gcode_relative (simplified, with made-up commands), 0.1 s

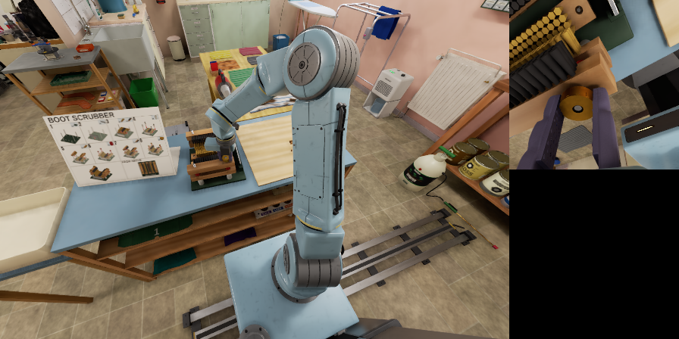R 489 103 147, 0 0 -100, -38 -93 0, 27. Base. Head -19 52. Camera 11 160 666, 59 -20 -78, -32 -95 0

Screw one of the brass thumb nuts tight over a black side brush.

G91 G1 X-1.5 Y1.5 Z0.0 A0.0 B0.0 C-10.4 S0.2
